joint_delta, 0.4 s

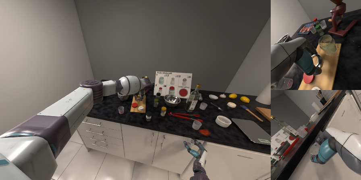R joints 1 17 -12 103 -49 -22 148, 655 -217 845, 82 53 -21, 54 -84 0, 46, tips 21 24 153, 30 90 155, 6 91 155. L joints 91 29 -94 63 49 -84 100, 900 293 978, -1 0 -100, -50 -87 0, 61, tips 21 -15 153, 30 -95 155, 6 -98 155. Torso joints 551. Base. Camera 136 33 1555, 80 31 -51, 37 -93 0

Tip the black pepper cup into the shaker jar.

R500500500500500500500496t500502500i500499500m500499500 L485494501488491512504485t503464493i499521496m501515496
